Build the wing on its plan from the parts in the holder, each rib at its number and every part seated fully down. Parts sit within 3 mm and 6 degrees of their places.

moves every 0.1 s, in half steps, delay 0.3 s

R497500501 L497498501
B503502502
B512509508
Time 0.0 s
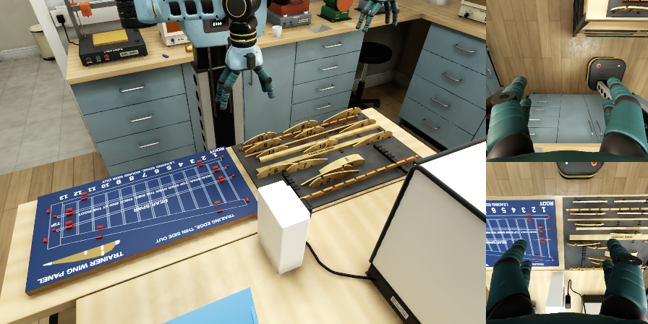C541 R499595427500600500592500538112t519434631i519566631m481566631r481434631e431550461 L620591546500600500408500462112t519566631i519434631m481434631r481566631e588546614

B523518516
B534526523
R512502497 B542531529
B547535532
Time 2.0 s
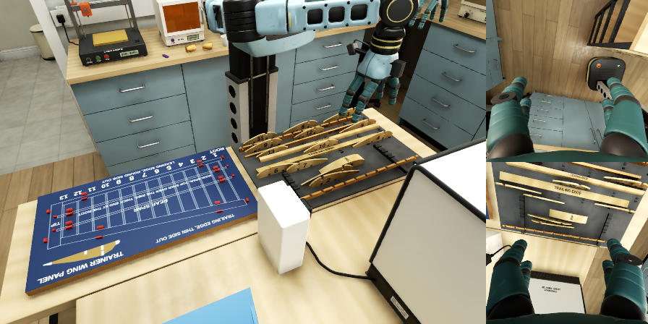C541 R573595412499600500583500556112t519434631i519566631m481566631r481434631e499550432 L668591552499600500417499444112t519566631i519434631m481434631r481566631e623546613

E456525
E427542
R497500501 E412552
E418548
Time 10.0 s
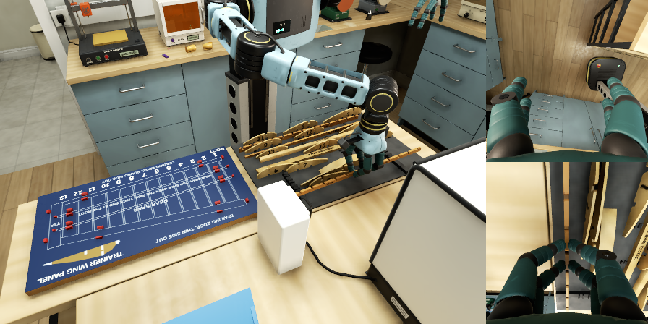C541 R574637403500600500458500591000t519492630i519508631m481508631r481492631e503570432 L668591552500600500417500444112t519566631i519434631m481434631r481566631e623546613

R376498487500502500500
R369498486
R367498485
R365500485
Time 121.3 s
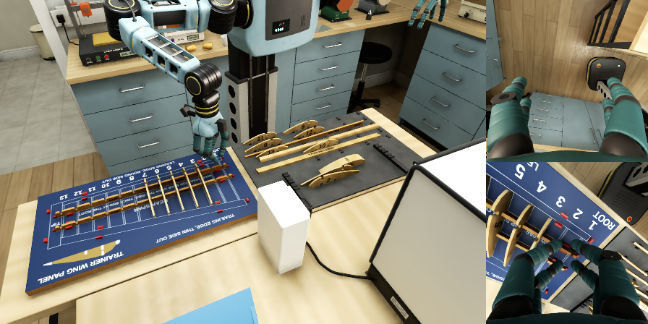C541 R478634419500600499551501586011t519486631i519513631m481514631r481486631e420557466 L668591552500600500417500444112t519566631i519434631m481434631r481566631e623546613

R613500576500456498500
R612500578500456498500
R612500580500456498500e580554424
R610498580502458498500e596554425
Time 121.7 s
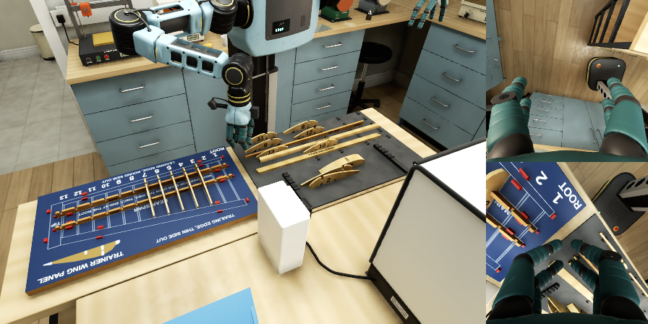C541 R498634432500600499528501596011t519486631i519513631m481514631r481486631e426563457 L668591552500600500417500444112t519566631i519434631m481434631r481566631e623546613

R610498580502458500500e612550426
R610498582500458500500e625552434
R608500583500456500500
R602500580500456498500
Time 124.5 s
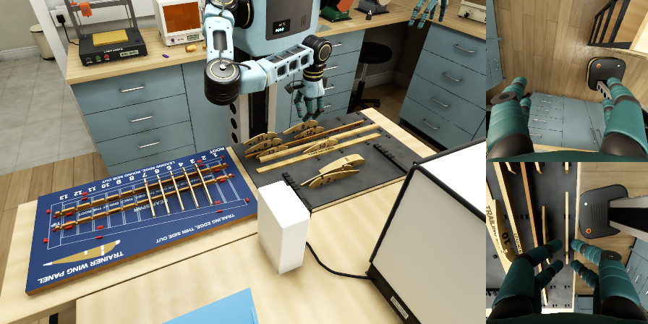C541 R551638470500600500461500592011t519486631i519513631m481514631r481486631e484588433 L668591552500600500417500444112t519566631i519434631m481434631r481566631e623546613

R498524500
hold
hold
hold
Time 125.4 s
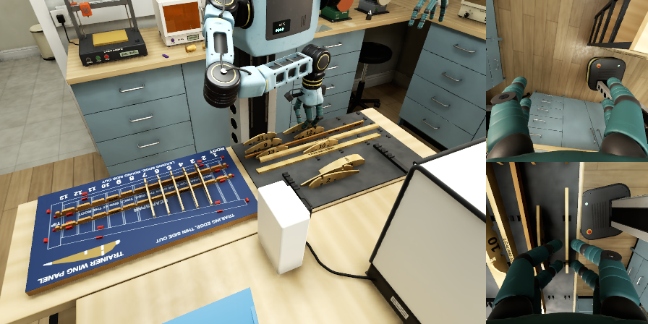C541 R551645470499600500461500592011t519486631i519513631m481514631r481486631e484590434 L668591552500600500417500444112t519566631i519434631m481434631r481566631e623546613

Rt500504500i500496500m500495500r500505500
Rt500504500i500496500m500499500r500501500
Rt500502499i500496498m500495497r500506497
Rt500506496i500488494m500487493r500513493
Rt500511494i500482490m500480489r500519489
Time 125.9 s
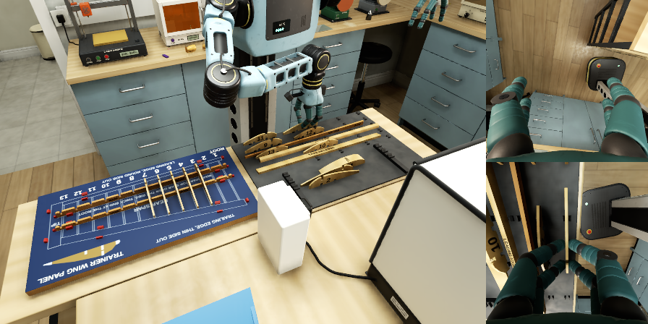C541 R551645470500600500461500592002t519491631i519509631m481509632r481491632e484590434 L668591552500600500417500444112t519566631i519434631m481434631r481566631e623546613

Rt500511494i500482490r500519490
hold
Rt500510495i500483491
hold
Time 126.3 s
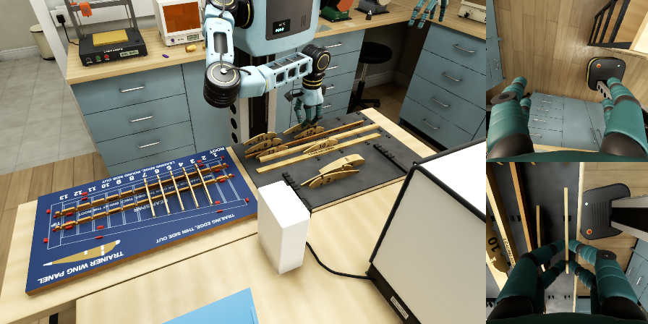C541 R551645470499600500461500592000t519492630i519507631m481508631r481493631e484590434 L668591552500600500417500444112t519566631i519434631m481434631r481566631e623546613

hold
R498494502
R498484502
R498466502
R496448501
R498438500
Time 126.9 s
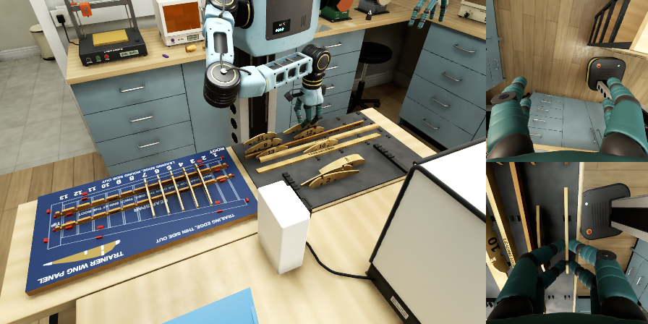C541 R551644470499600500461500592000t519493630i519507630m481508631r481493631e484590434 L668591552500600500417500444112t519566631i519434631m481434631r481566631e623546613

R498438500
R489450492500494500500
R473472481500486500500
R451488463502476500500
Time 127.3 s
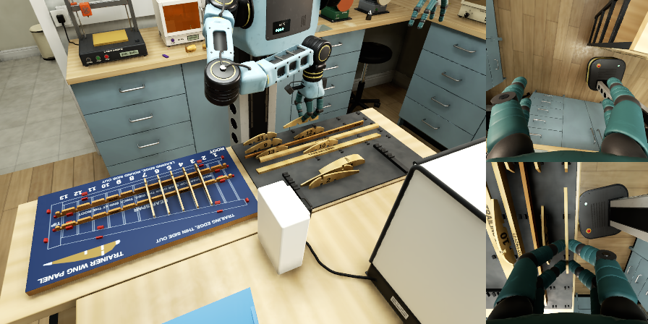C541 R551636471500600500461500592000t519493630i519507630m481508631r481493631e485587432 L668591552500600500417500444112t519566631i519434631m481434631r481566631e623546613

R430496447502468500500
R412498434500464500500
R399500424500462500500
R394500421500460500500
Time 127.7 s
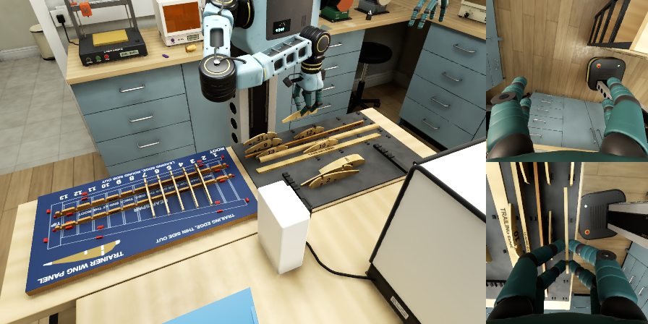C541 R547631468500600500455500589000t519493630i519507630m481508631r481493631e480584431 L668591552499600500417500444112t519566631i519434631m481434631r481566631e623546613

R390500420500460500500
R389500422498460502500
R388500422498460502500
R388500422500460502500
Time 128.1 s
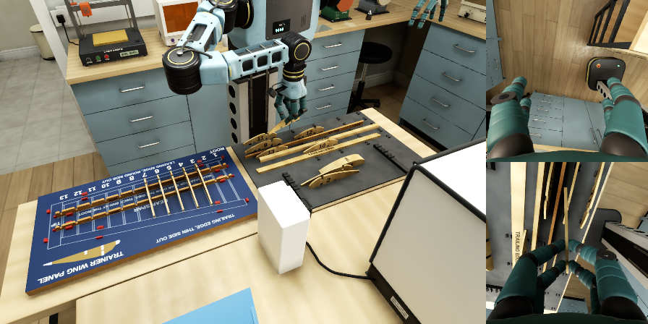C541 R532631455500600501436500577000t519493630i519507630m481508631r481493631e458579434 L668591552500600500417500444112t519566631i519434631m481434631r481566631e623546613

R387500424500460502500
R387500426500460502500
R387498428498458500500
R387498428498458500500
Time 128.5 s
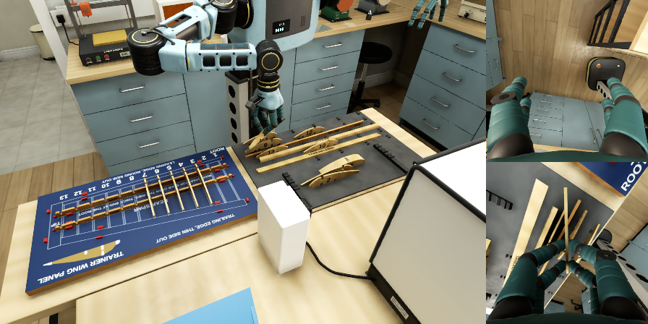C541 R513631442500600500420500560000t519493630i519507630m481508631r481493631e436570445 L668591552500600500417500444112t519566631i519434631m481434631r481566631e623546613

R386498430498458500500
R386498432500460502500e469476553
R384498431500460502500e474484548
R384500433500460502500
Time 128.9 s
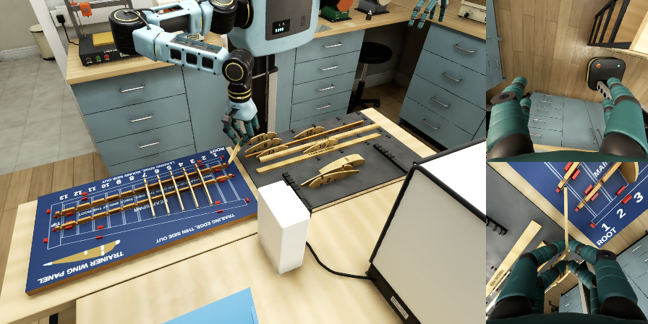C541 R494631429500600501408500539000t519493630i519507630m481508631r481493631e424562458 L668591552500600500417500444112t519566631i519434631m481434631r481566631e623546613

R383500435498460500500
R385500438498460500500
R385500438498460502500
R383500439500458502500
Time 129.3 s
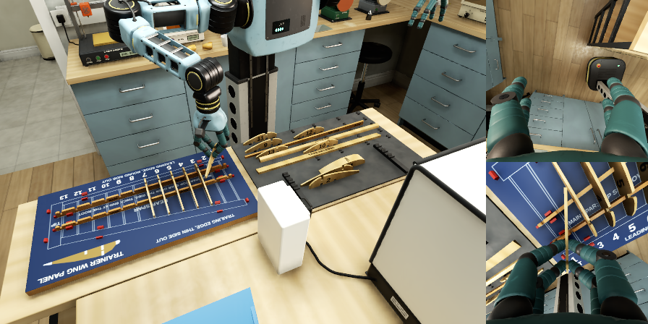C541 R474631417500600501401500517000t519493630i519507630m481508631r481493631e420558467 L668591552500600500417500444112t519566631i519434631m481434631r481566631e623546613

R383498439500458502500
R386498442500458502500
R395500448498460502500e504512487
R406500456498464502500e504516487
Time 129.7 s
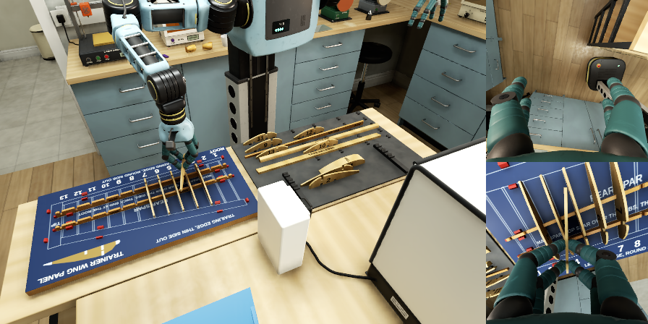C541 R454631406500600501400500493000t519493630i519507630m481508631r481493631e418556470 L668591552500600500417500444112t519566631i519434631m481434631r481566631e623546613

R419500464498470502500
R434504470500478502500
R449512477
R464520484
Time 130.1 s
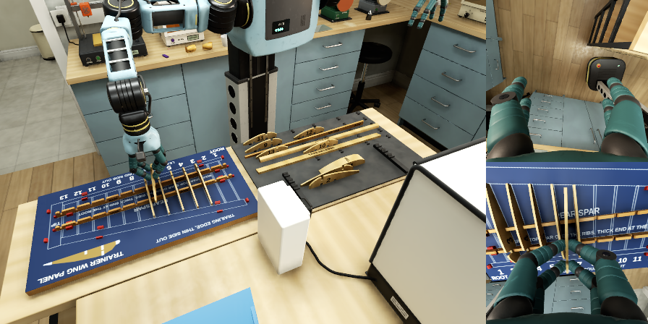C541 R435631396500600501405500470000t519493630i519507630m481508631r481493631e419558468 L668591552500600500417500444112t519566631i519434631m481434631r481566631e623546613

R478524488
R487522494
R494518499
R498510502498500500500
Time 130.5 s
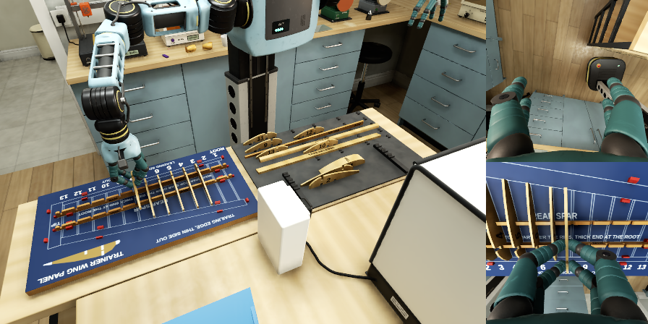C541 R425633392500600501408500461000t519493630i519507630m481508631r481493631e420559465 L667591552500600500417500444112t519566631i519434631m481434631r481566631e623546613

R500504502
hold
hold
hold
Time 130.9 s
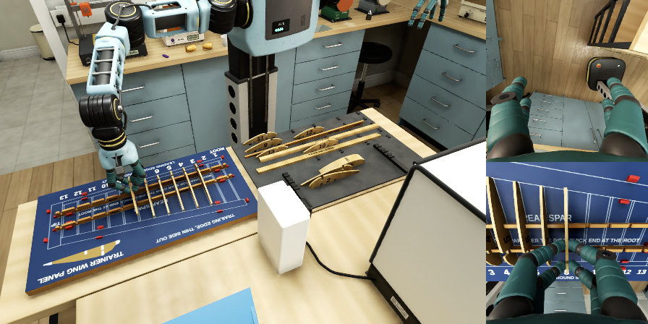C541 R424636391499600501408500461000t519493630i519507630m481508631r481493631e421560464 L668591552500600500417500444112t519566631i519434631m481434631r481566631e623546613

hold
hold
hold
R502498502
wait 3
R500500502
R500504502500502500500
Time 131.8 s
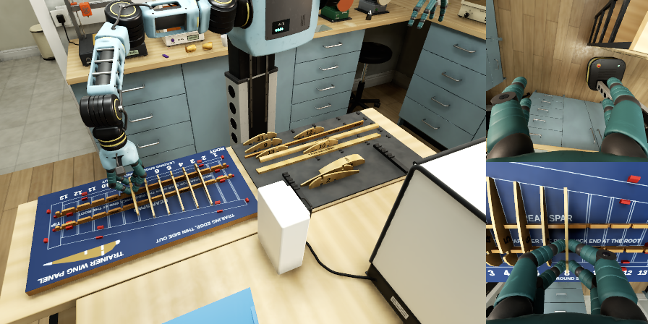C541 R424637391500600500408500461000t519493630i519507630m481508631r481493631e421560464 L668591552500600500417500444112t519566631i519434631m481434631r481566631e623546613

R500508502500504500500t500509496i500482490
R500510502
R500510502
R500512502
R500512502
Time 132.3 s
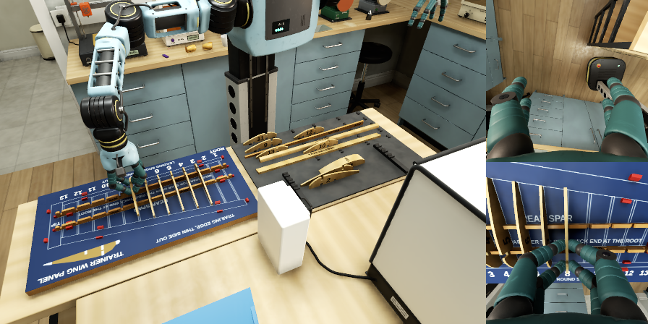C541 R424637391500600500407500462000t519492630i519507630m481508631r481493631e421560464 L668591552500600500417500444112t519566631i519434631m481434631r481566631e623546613

R500512502
R500512502
R500512500
R500510502
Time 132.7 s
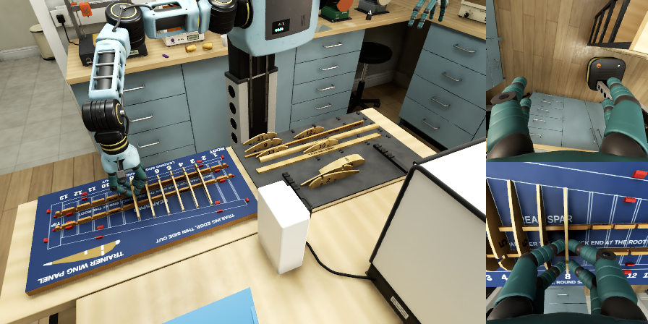C541 R424640391500600501407500463000t519492630i519507630m481508631r481493631e422561463 L668591552500600500417500444112t519566631i519434631m481434631r481566631e623546613

R500506502
hold
R500504502
hold
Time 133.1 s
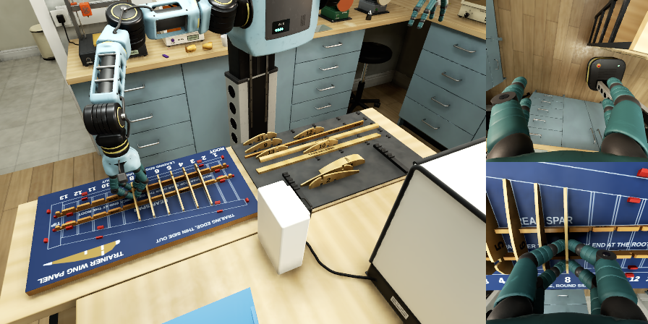C541 R424641391500600500407500463000t519492630i519507630m481508631r481493631e422561463 L668591552500600500417500444112t519566631i519434631m481434631r481566631e623546613

hold
R498500500
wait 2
R500500502
hold
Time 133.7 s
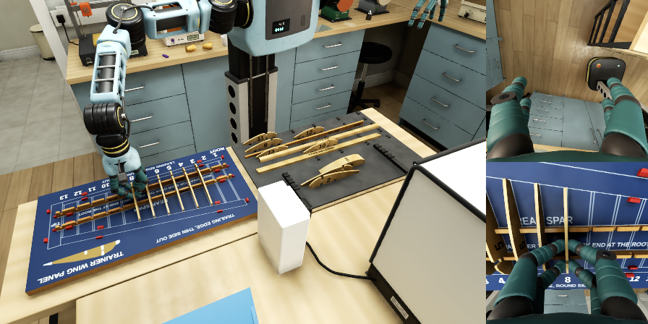C541 R424641391500600500407500463000t519492630i519507630m481507631r481493631e422561462 L668591552500600500417500444112t519566631i519434631m481434631r481566631e623546613

hold
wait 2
Rt500507498i500488494m500486494r500513494
Rt500502499i500496498m500496498r500504498
Rt500499500i500501500m500501500r500499500
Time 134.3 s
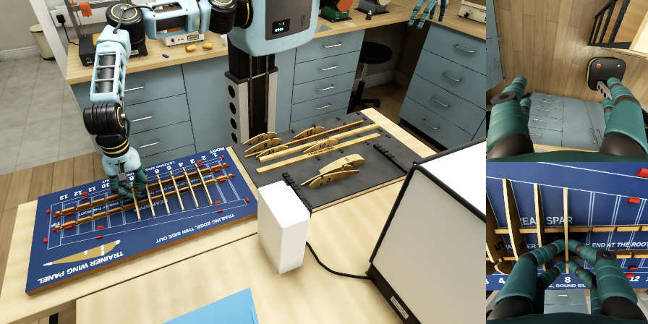C541 R424641391500600500407500463000t519492630i519508630m481508631r481492631e422561463 L668591552500600500417500444112t519566631i519434631m481434631r481566631e623546613

Rt500497500i500503500m500503500r500497500
Rt500497500i500503500m500503500r500497500
hold
Ri500502500m500502500r500497500
Rt500499500i500502500m500502500r500497500
R500498500t500498500i500502500m500502500
Rt500498501i500502501
R500496502
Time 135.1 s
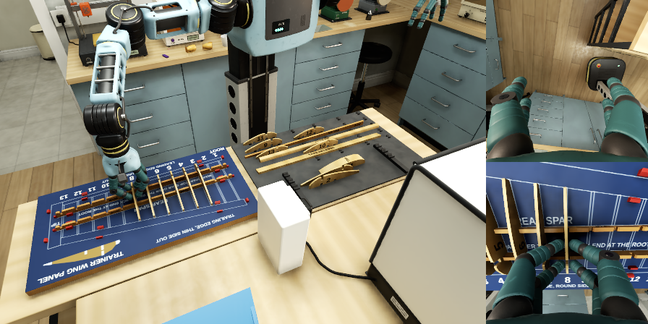C541 R424642391500600500407500463006t519489630i519511630m481511631r481489631e422561463 L667591552500600500417500444112t519566631i519434631m481434631r481566631e623546613

R500488502
R499478504
R499464504
R503458505500502500500
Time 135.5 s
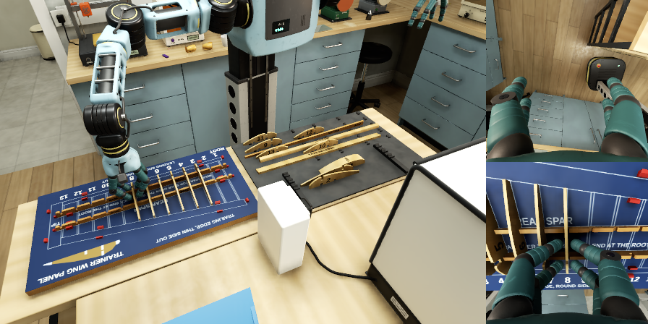C541 R424641391500600500407500463011t519486631i519513631m481513631r481487631e422561462 L668591552500600500417500444112t519566631i519434631m481434631r481566631e623546613

R518466511500512500500
R537482521500524500500
R561494533500534500500
R580498542500542500500
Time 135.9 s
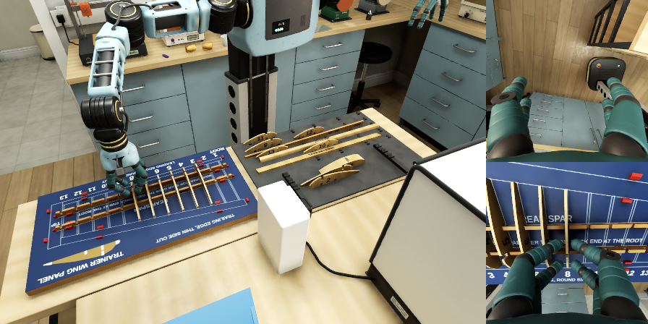C541 R424637391500600500407500463011t519486631i519514631m481513631r481487631e421560464 L667591552500600500417500444112t519566631i519434631m481434631r481566631e623546613

R596498553500544500500
R606498559500546498500
R609498561500546498500e493498515
R609500561502548498500
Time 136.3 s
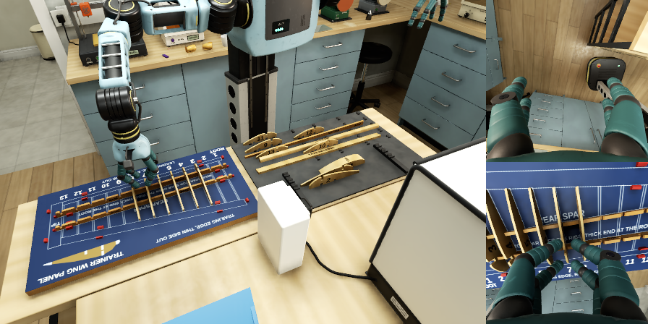C541 R433634395499600500402499479011t519486631i519514631m481513631r481487631e420558467 L667591552500600500417500444112t519566631i519434631m481434631r481566631e623546613

R609500563502546498500
R609500563502546498500
R609500565500546498500
R611500566500548498500
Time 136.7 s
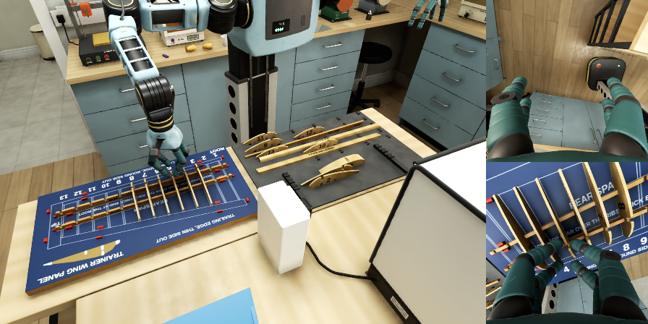C541 R451634405499600500400499507011t519486631i519513631m481513631r481487631e418556470 L668591552500600500417500444112t519566631i519434631m481434631r481566631e623546613

R608500567500548498500
R608500567500546498500
R606500567502546498500
R606500567500546498500
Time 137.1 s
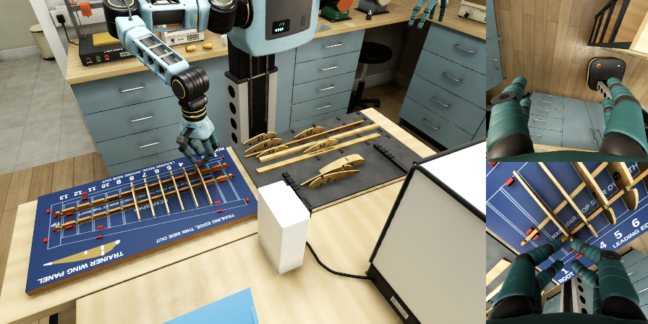C541 R470634416499600500406499534011t519486631i519513631m481513631r481487631e419557468 L668591552500600500417500444112t519566631i519434631m481434631r481566631e623546613

R606500569500548498500
R604500568500548498500
R596498565500548498500
R587500561502546498500
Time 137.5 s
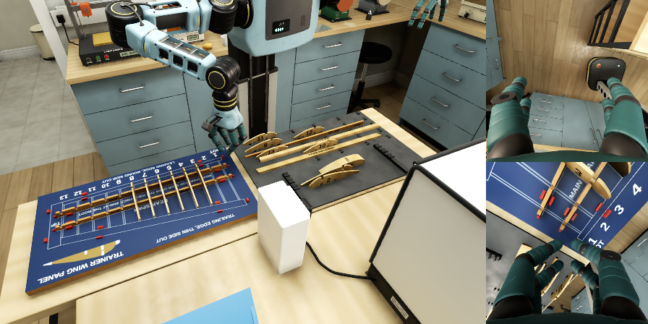C541 R489634427499600500419499558011t519486631i519513631m481513631r481487631e423560461 L668591552500600500417500444112t519566631i519434631m481434631r481566631e623546613

R574500553502546498500
R561502545500544500500e550528454
R549510537500538500500
R536518528500530500500
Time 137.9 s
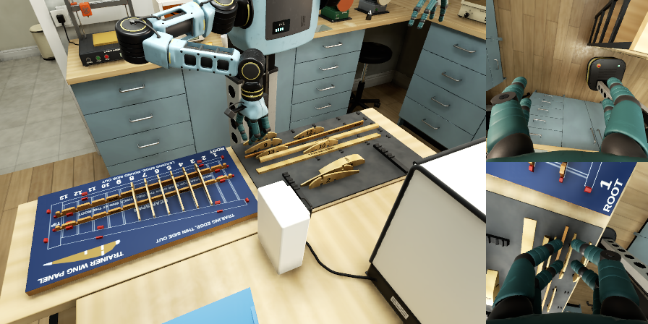C541 R506634438500600500438500578011t519486631i519513631m481513631r481487631e431567450 L668591552500600500417500444112t519566631i519434631m481434631r481566631e623546613

R525520519500518498500
R514516513
R507508507
hold
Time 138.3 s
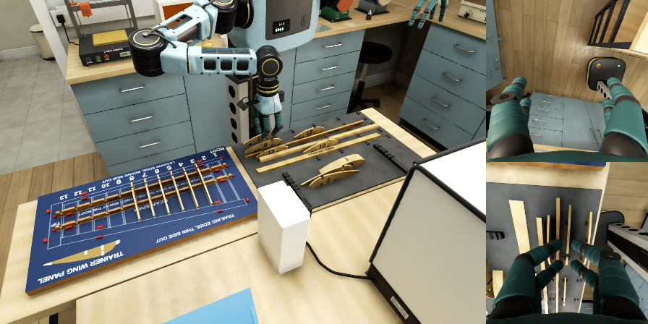C541 R515636445499600500458500591011t519486631i519513631m481513631r481487631e440572443 L668591552500600500417500444112t519566631i519434631m481434631r481566631e623546613

hold
hold
hold
hold
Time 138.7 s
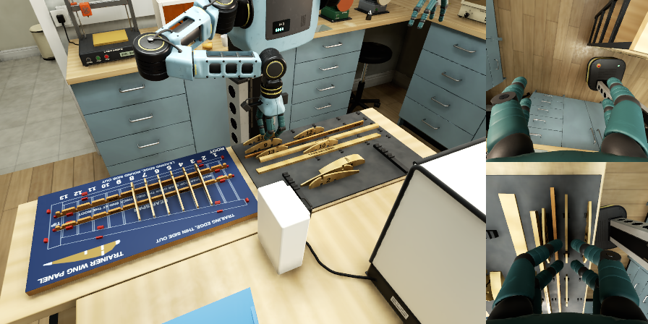C541 R518638446500600500461500592011t519486631i519513631m481513631r481487631e442574442 L668591552500600500417500444112t519566631i519434631m481434631r481566631e623546613

hold
R496500499
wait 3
R498508500
R498518500
R498528500
R498532500
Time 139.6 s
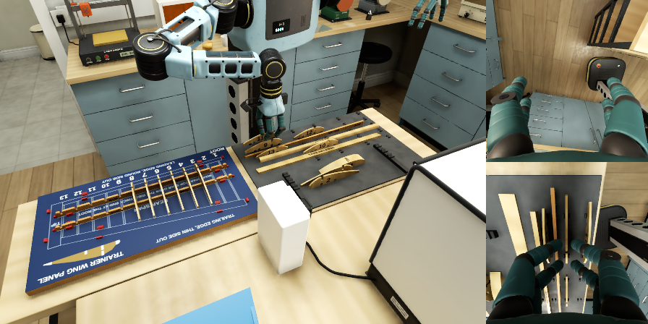C541 R517638446500600500461500592011t519486631i519513631m481513631r481487631e441574442 L668591552500600500417500444112t519566631i519434631m481434631r481566631e623546613

R498530502
R498524502
hold
hold
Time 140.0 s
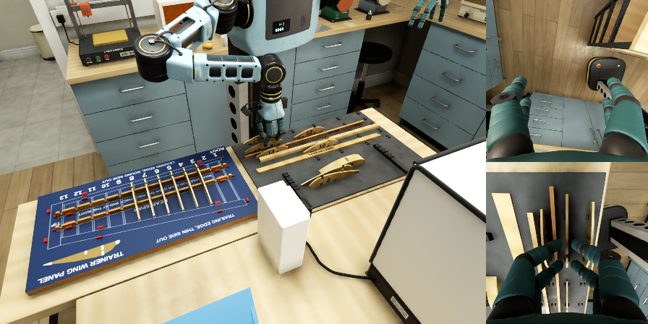C541 R517642446500600500461500592011t519486631i519513631m481513631r481487631e442575442 L668591552500600500417500444112t519566631i519434631m481434631r481566631e623546613

hold
hold
Rt500506500i500494500m500495500r500505500
hold
